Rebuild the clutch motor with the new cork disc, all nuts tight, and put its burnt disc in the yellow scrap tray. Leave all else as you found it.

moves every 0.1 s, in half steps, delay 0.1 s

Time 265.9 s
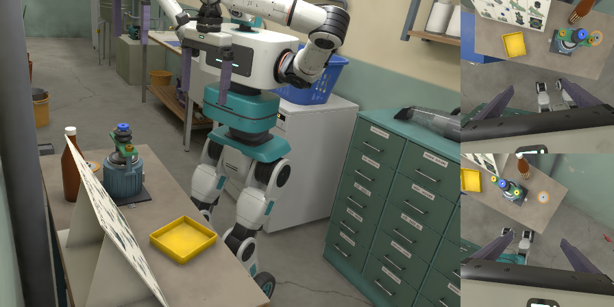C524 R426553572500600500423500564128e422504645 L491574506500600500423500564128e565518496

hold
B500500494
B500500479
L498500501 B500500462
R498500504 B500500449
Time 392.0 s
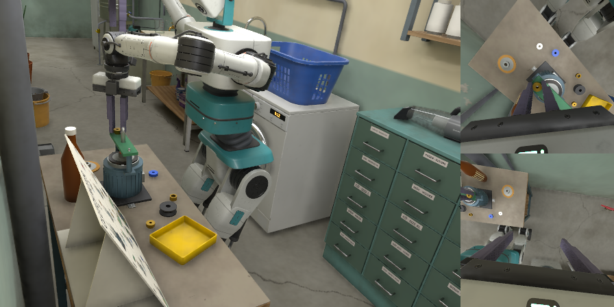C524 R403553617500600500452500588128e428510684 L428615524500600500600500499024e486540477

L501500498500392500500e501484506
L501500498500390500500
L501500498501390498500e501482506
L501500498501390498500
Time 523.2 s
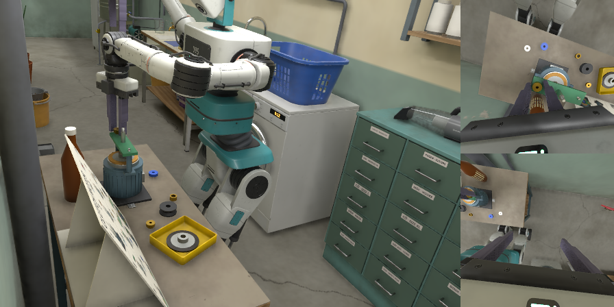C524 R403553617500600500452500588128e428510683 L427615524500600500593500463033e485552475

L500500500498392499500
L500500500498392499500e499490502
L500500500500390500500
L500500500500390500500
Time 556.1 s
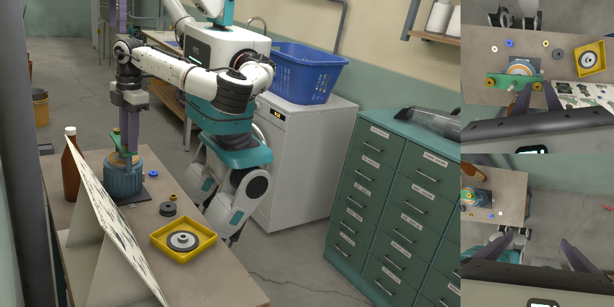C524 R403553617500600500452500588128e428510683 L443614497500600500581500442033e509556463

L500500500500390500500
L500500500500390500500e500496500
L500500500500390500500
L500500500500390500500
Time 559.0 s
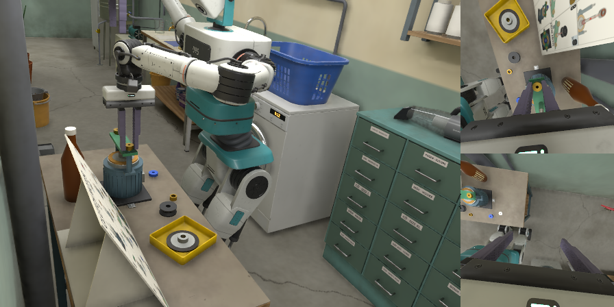C524 R403553617500600500452500588128e428510683 L443614497500600499407500463024e510551464

L500500500501608498500e500498500
L500500500501610498500
L500500500501610498500
L500500500501610498500
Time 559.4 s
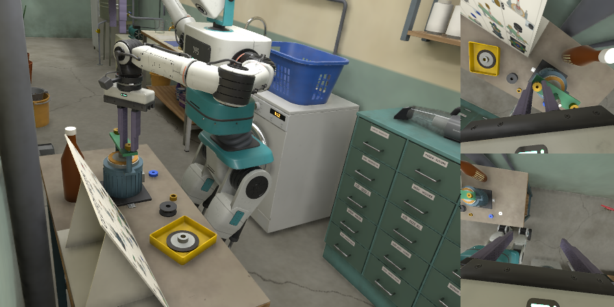C524 R403553617500600500452500588128e428510683 L443614497500600500415500552024e510552463

L500500500500608500500
L500500500500608500500e500500500
L500500500501610498500
L500500500500610500500
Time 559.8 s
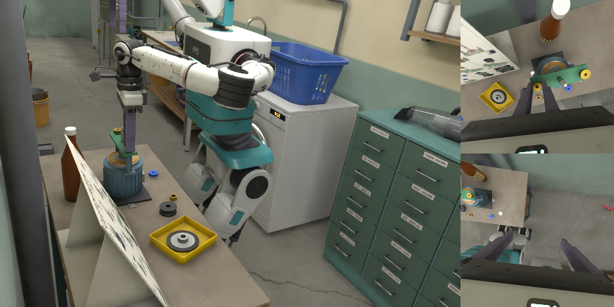C524 R403553617500600500452500588128e428510683 L443614497500600500471500596024e510553463

L500500500500610500500
L500500500500610500500e496498502
L500500500500610500500
L500500500500610500500
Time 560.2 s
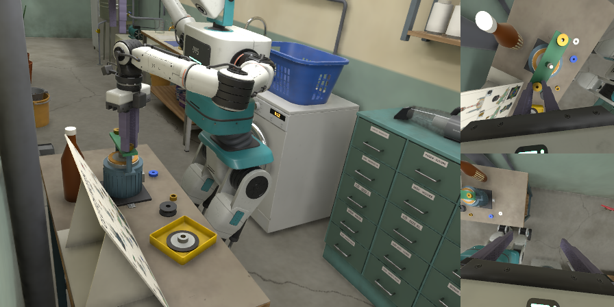C524 R403553617500600500452500588128e428510683 L443614497500600500560500580024e510554463

L500500500500610500500
L500500500500608500500
L500500500500608500500e500498500
L500500500500610500500
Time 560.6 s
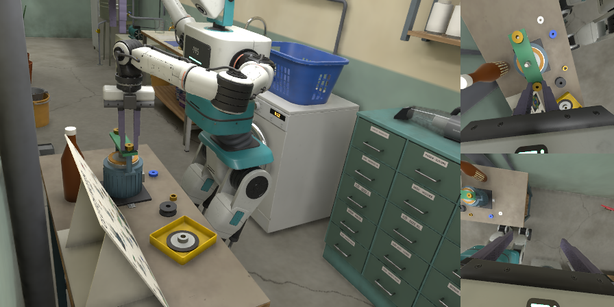C524 R403553617500600500452500588128e428510683 L443614497500600500600500510024e510555463

L500500500500610500500
L500500500500610500500
L500500500500610500500e500502500
L500500500500610500500
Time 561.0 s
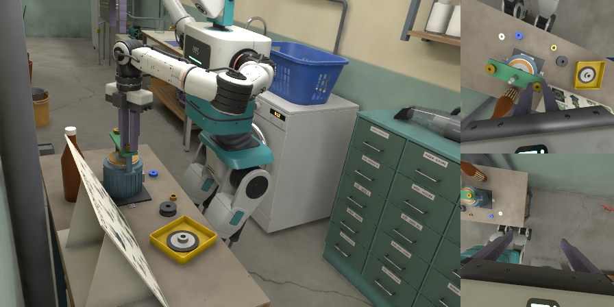C524 R403553617500600500452500588128e428510683 L443614497500600500574500432024e509556463

L500500500500610500500
L500500500500610500500e500500500
L500500500500604500510
L500500500500574500509
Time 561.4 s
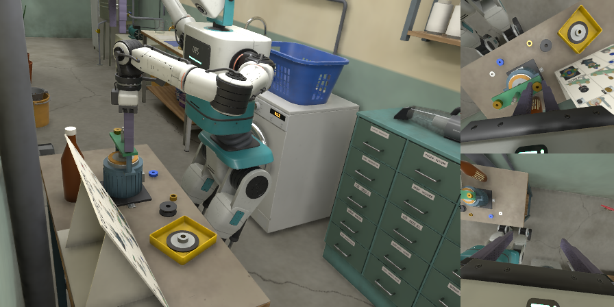C524 R403553617500600500452500588128e428510683 L443614497500600500501500400024e509557463

L500500500500542500500
L500500500500518500500
hold
hold
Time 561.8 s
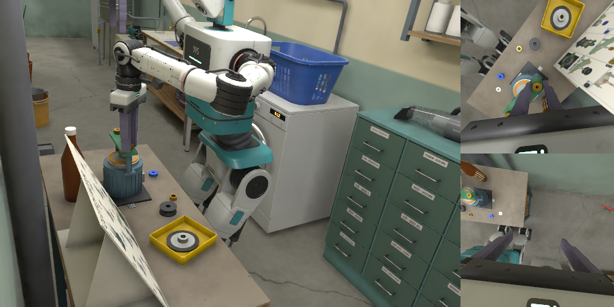C524 R403553617500600500452500588128e428510684 L443614497500600500482500402033e509557463

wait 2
L500500500500454500500
L500500500500408500500e503494500
L500500500500392500500
L500500500500392500500
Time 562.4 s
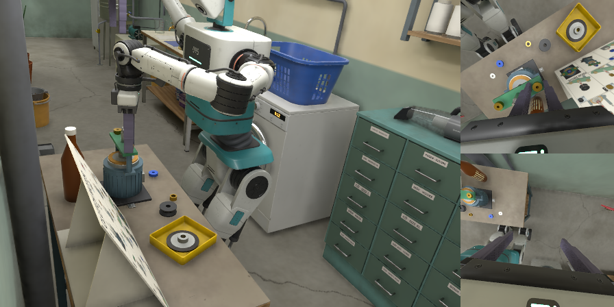C524 R403554617500600500452500588128e428510683 L443614497500600500526500403033e509557463

L500500500500392500500
L500500500500390500500e500494500
L500500500500390500500
L500500500500390500500
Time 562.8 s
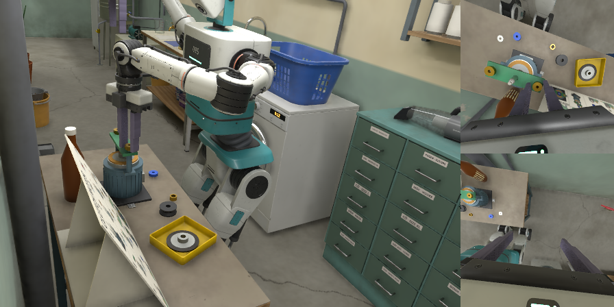C524 R403553616500600500452500588128e428510683 L443614497500600500589500454033e509556463

L500502500500390500500e499492502
L500500500500390500500
L500498500500392500500
L500500500500392500500
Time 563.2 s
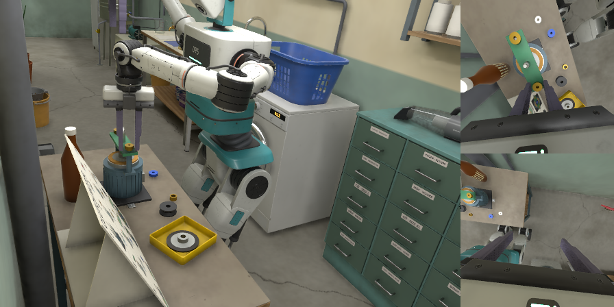C524 R403553617500600500452500588128e428510683 L443614497500600500594500535033e510555463

L500500500500390500500
L500500500500390500500e503492500
L500500500500390500500
L500500500500390500500
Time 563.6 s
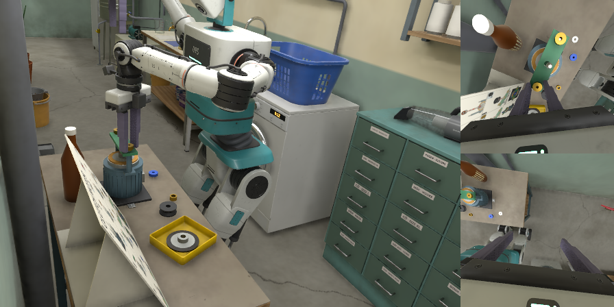C524 R403553617500600500452500588128e428510683 L443614497500600500527500596033e510554463

L500500500501392498500e496494502
L500500500500392500500
L500500500500390500500
L502500501500390500500
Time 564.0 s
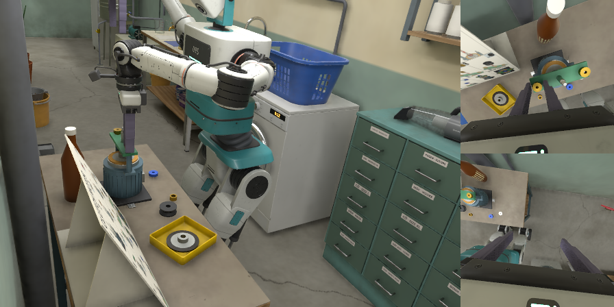C524 R403553617500600500452500588128e428510683 L443614497500600500456500590033e510553463

L500500500500390500500e502488501
L500500500500390500500
L500500500500390500500
L500500500500392500500
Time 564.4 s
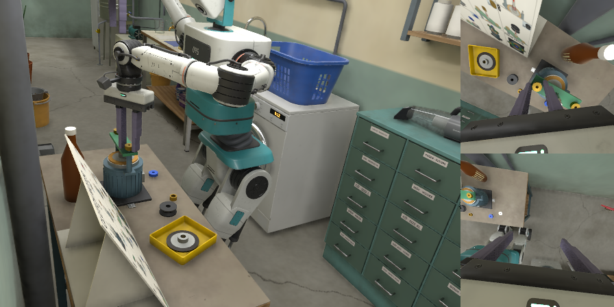C524 R403553617500600500452500588128e428510683 L443614497500600500402500517033e510552464

L500500500500392500500
L500500500500396500467e503494500
L500500500500424500500
L500500500500458500500
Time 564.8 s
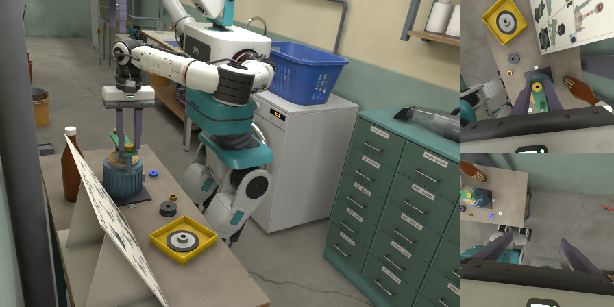C524 R403553617500600500452500588128e428510683 L443615497500600500412500452033e510551464

L500500500500482500500
hold
hold
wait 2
L500500500500546500500
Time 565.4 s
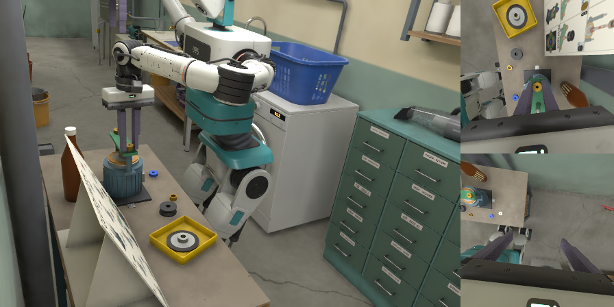C524 R403553617500600500452500588128e428510683 L443615497500600500419500441023e510551464

L500500500500592500500e500500500
L500500500500608500500
L500500500500608500500
L500500500502610501500
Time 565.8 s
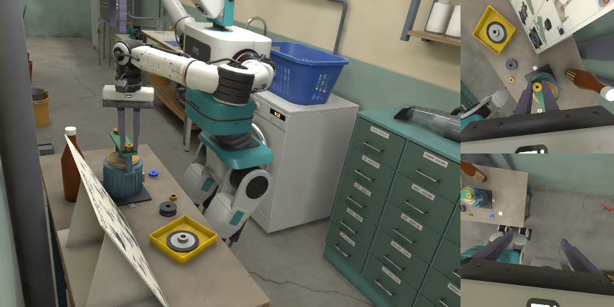C524 R403553617500600500452500588128e428510683 L443615497500600500400500492023e510551464

L500500500502610501500e500504500
L500500500500608500500
L500500500500608500500
L500500500500610500500e500502500
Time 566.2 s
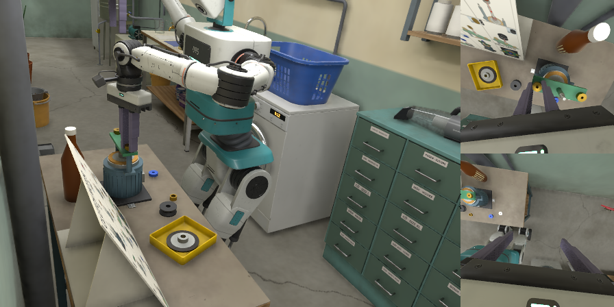C524 R403553617500600500452500588128e428510683 L443615497500600500434500575023e510553463

L500500500500610500500
L500500500501610498500
L500500500501610498500
L500500500500610500500e500500500
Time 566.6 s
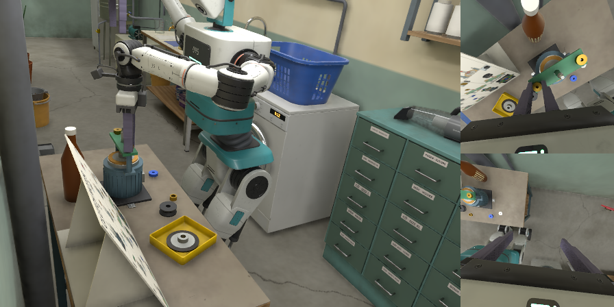C524 R403553617500600500452500588128e428510683 L443615497500600500512500599023e509555463

L500500500501610498500
L500500500501608498500
L499500502501608498500
L499500502501610498500e500498500
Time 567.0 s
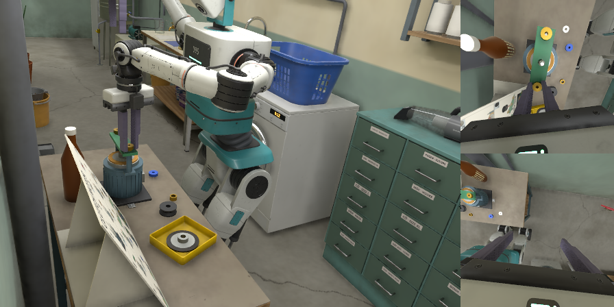C524 R403553617500600500452500588128e428510683 L443615497500600500575500566023e510555463

L500500500501610498500
L500500500501610498500
L500500500501610498500
L500500500501610498500e497502500
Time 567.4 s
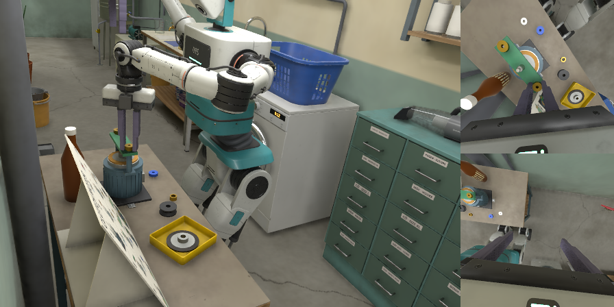C524 R403553617500600500452500588128e428510683 L443615497500600500599500488023e510556463

L500500500501610498500
L500500500500608500500
L500500500500608500500e496498502
L500500500500610500500
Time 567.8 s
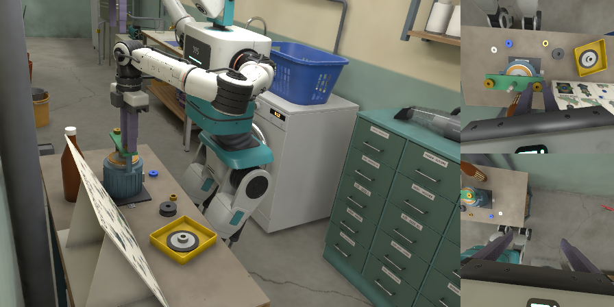C524 R403553617500600500452500588128e428510683 L443615497500600500558500419023e510557463

L500500500500604500510
L500500500500576500500
L500500500500542500500
L500500500500518500500
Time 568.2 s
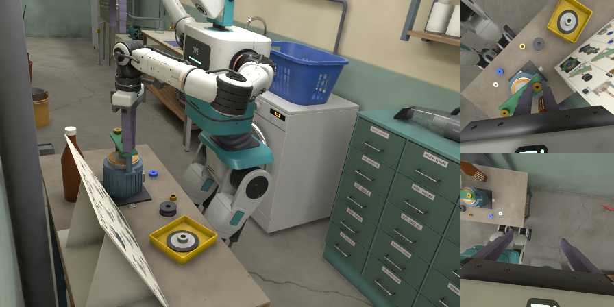C524 R403553617500600500452500588128e428510683 L443615497500600500490500401023e509557463

hold
hold
hold
hold
L500500500500454500500
